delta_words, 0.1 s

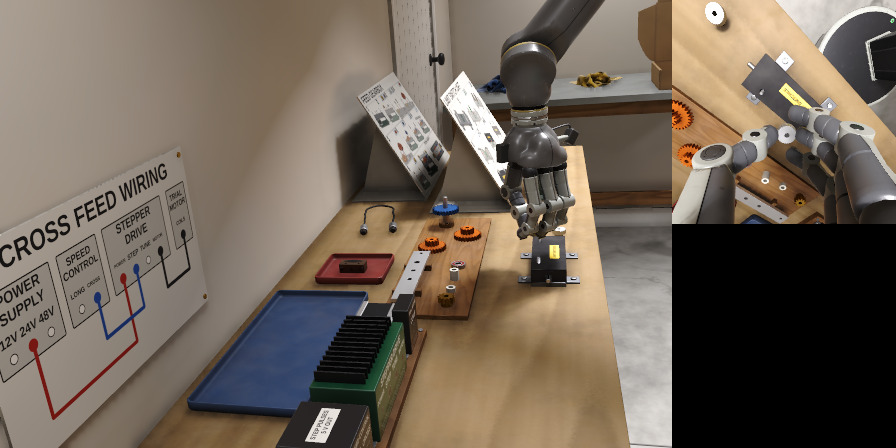R 299 430 1180, 0 100 0, 40 0 -92, 20, tips 0 -19 175, 30 14 176, 0 24 178, -30 14 176. Base. Camera 520, -4 32 95, 99 11 0

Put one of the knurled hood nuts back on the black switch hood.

R left 3 near 26 ccw 21 close 15t500507498i500500500m500488497r500500500 B500500500
